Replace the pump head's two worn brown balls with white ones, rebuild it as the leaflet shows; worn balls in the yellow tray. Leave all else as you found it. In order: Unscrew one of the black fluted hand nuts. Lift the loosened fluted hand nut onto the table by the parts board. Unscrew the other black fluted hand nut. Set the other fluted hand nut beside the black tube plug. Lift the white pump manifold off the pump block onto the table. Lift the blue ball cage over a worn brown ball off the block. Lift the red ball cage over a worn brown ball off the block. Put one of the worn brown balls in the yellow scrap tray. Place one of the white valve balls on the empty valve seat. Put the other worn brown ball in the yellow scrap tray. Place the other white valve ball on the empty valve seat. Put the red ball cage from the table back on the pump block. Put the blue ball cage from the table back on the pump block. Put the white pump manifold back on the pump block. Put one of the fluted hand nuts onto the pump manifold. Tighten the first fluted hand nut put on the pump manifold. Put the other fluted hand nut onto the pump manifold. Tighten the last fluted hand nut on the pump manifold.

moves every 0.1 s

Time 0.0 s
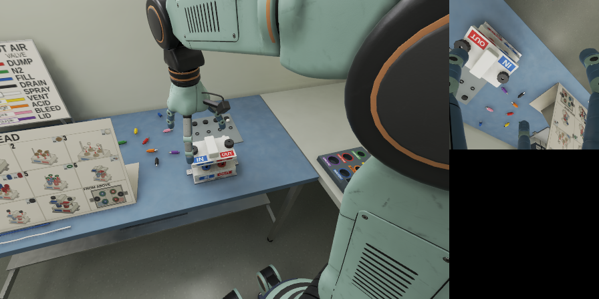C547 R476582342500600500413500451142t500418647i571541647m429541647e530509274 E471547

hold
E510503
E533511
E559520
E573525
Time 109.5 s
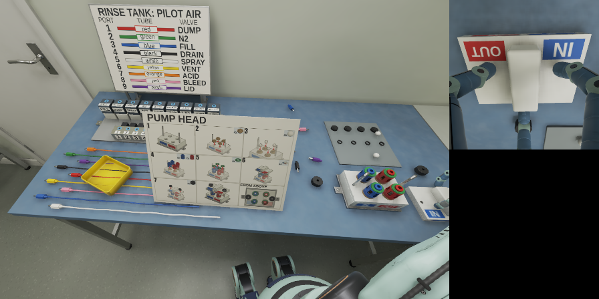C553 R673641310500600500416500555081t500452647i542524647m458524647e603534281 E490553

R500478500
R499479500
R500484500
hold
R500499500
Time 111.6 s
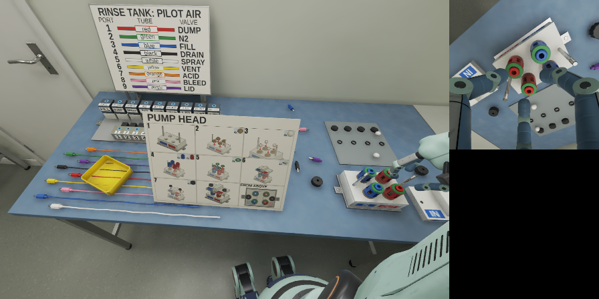C553 R617611313501600500463501593047t500468647i527516647m473516647e556507264 E490553

R477516501500507501500
R489515501500503501500
R497510501
R499505500
R500503500
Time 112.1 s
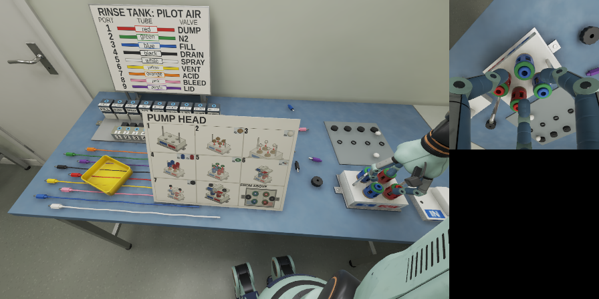C553 R610617313501600499470501595047t500469646i527516647m473516647e555507264 E490553

R500501500
hold
hold
R500509499
R500517499501501501500
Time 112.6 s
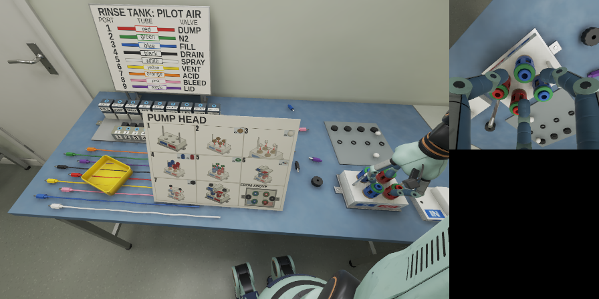C553 R610620313500600499470501595047t500469646i527516647m473516647e556507265 E490553

R500521500
R500520500
R500517500
R500511500
R500505500
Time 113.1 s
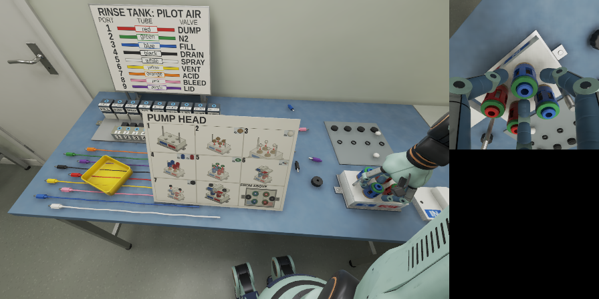C553 R610629313499600500470500595047t500469646i527516647m473516647e560509269 E490553

hold
hold
Rt500505500i495497500m504497500
hold
Rm504497500
Rt500505500i495497500m505498500
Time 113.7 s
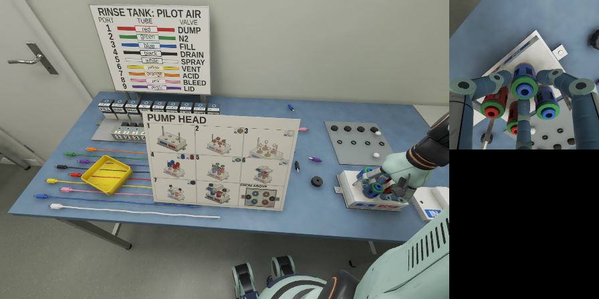C553 R610629313500600500470500595037t500473646i523513647m476513647e560509269 E490553

Rt500505500i495497500m505498500
Ri495497500m505498500
Rt500501500i498499499m501499500
Rt500504498i494496497m505497497
Rt500507497i490494495m509494496
Rt500509496i488493494m512493494
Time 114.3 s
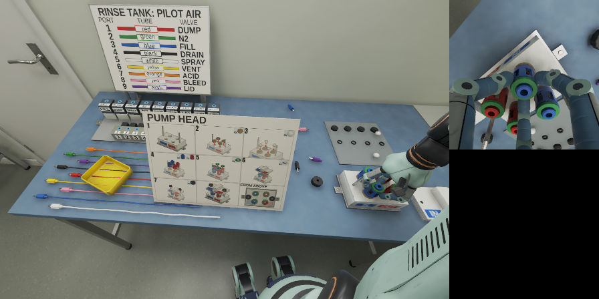C553 R610629313500600500470500595032t500476647i521512647m479512646e560509269 E490553

R500498500m511494495
R500494500
R500490500
R500487500
R497484498
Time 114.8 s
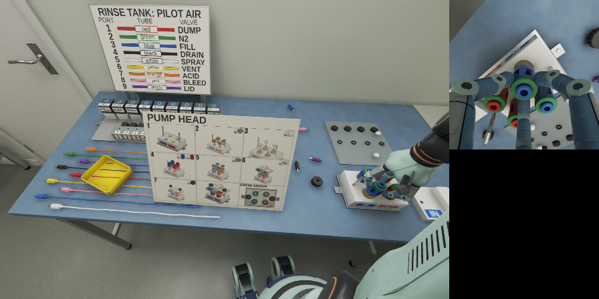C553 R610625313500600500470500595031t500477646i520512646m479511646e558508267 E490553

R491481493
R479486486
R464496477
R455509475
R452519478
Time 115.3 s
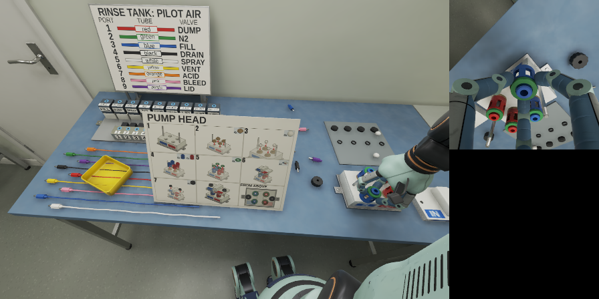C553 R596621305500600501470499595031t500477646i520512646m479511646e546505255 E490553

R459528492
R471536510
R484537519
R493532516
R498522509
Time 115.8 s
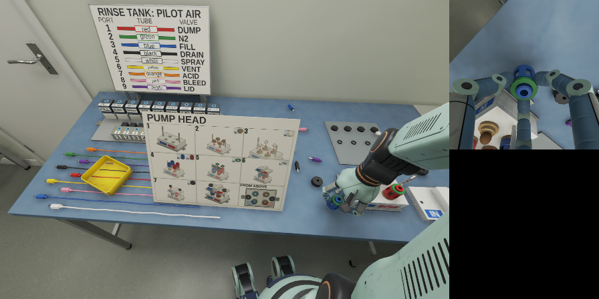C553 R582638307500600500470500595031t500477646i520512646m479511646e550507263 E490553

R500513504
R500507501
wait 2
Rt500506498i492494497m508497497
Rt500502499i497498499m503499499
Rt500499500i501501500m499500500
Rt500497500i503502500m497501500
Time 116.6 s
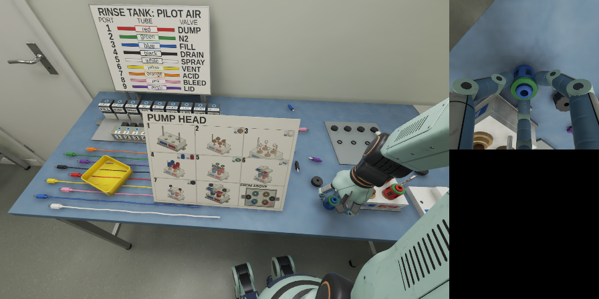C553 R582642308500600500470500595032t500476646i521512647m479512646e552508267 E490553

Rt500495500i504502500m496502500
Rt500494500i506503500m495503500
Rt500496500i504502500
Rm498502500
R500499500
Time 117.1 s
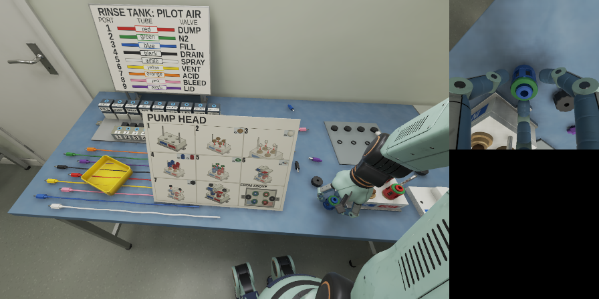C553 R582642308500600500470500595045t500470646i526515647m473515646e552508267 E490553

R500490500
R500479500
R500466500
R501457500
R506453502500504500500
